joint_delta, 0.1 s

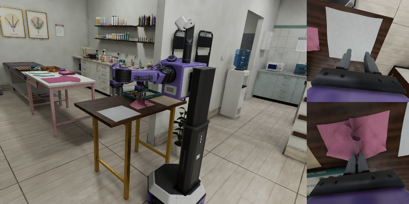R joints 102 3 59 80 -50 -75 90, 491 40 65, 0 0 -100, 0 100 0, 10. L joints 118 84 62 121 -54 -107 70, 414 361 161, 0 0 -100, 0 100 0, 40. Torso joints 772. Base. Camera -735 1213 579, 63 -71 -31, -73 -68 7

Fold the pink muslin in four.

R469480505420509482458495 L501500500500501499501500 B500500500
